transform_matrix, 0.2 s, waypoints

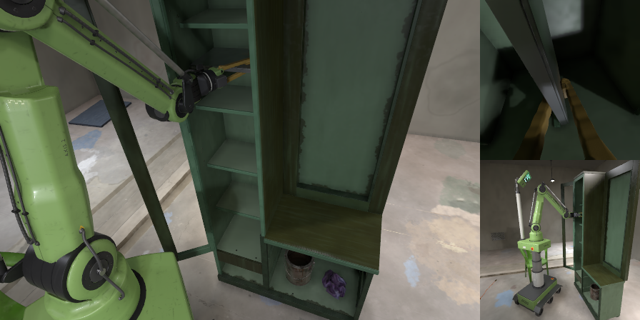R 500 -619 1277, 27 -96 3, -1 3 100, 2. Camera -437 -227 1639, 75 -25 -61, -38 -92 -9
matrix: 0.964 -0.014 0.265 0.500 0.265 0.032 -0.964 -0.619 0.005 0.999 0.035 1.277; gripper: 0.002

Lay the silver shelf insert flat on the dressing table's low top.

matrix: 0.963 -0.046 0.264 0.499 0.265 0.023 -0.964 -0.619 0.039 0.999 0.035 1.281; gripper: 0.000
